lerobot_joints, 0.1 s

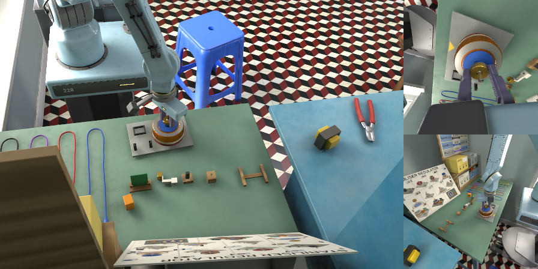R joints -19 37 22 131 -48 22 -52, 364 229 78, 0 1 -100, 83 56 0, 29. Torso joints 530. Base. Camera 1067 154 875, -61 16 -78, 20 98 5
{"j1.pos": -19.3, "j2.pos": 36.5, "j3.pos": 21.9, "j4.pos": 130.9, "j5.pos": -47.6, "j6.pos": 22.1, "j7.pos": -51.9, "grip.pos": 40, "t1.pos": 530.0, "forward.pos": 0.0, "left.pos": 0.0, "turn_left.pos": 0.0}

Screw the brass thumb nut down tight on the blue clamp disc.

{"j1.pos": -25.3, "j2.pos": 35.7, "j3.pos": 15.8, "j4.pos": 130.4, "j5.pos": -37.2, "j6.pos": 19.9, "j7.pos": -30.8, "grip.pos": 1, "t1.pos": 529.9, "forward.pos": -0.2, "left.pos": 0.0, "turn_left.pos": 0.0}
